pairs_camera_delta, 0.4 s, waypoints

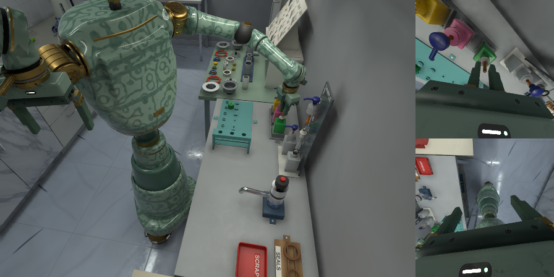R -328 -29 530, 2 69 72, -100 7 -4, 110. L 363 -130 1128, 2 69 72, 32 68 -66, 19. Base. Camera 880, -1 -69 -72

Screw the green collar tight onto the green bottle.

R: position x=+0 y=+0 z=+0 | L: position x=-6 y=-30 z=-26 rotation rx=+0.0 ry=-0.7 rz=-0.8 | base forward=+0 left=+0 turn_left=+0.0
